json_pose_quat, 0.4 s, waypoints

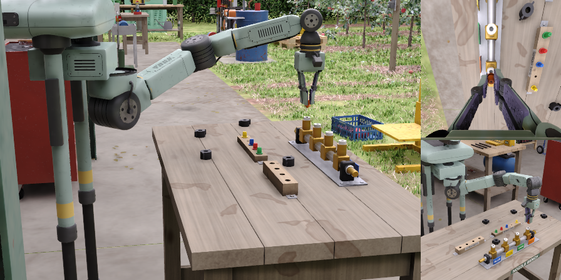R 805 227 164, 0 0 -100, -99 -16 0, 12. Base. Camera 473 -1619 518, 1 97 -26, 100 -1 -1
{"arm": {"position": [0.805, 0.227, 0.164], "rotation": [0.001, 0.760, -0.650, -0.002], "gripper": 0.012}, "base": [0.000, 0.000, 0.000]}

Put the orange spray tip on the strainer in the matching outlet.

{"arm": {"position": [0.805, 0.228, 0.155], "rotation": [0.000, 0.760, -0.650, -0.001], "gripper": 0.008}}
